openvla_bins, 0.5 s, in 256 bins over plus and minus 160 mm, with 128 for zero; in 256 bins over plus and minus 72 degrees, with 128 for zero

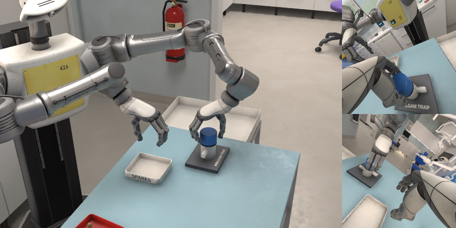R -64 75 1361, 12 88 47, 92 8 -38, 59, tips 12 13 134, 25 88 136, 7 89 135, -11 89 131. L 131 72 1482, 2 87 50, 100 -5 3, 65, tips 12 -11 134, 26 -92 136, 6 -92 136, -11 -86 132. Base. Camera 911, -2 -87 -50

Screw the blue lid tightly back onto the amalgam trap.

128 128 128 128 128 128 145 128 128 128 128 128 128 128 128 128 128 128 128 128 127 129 127 43 79 158 128 125 129 128 130 128 128 132 128 128 128 128 128 128 128
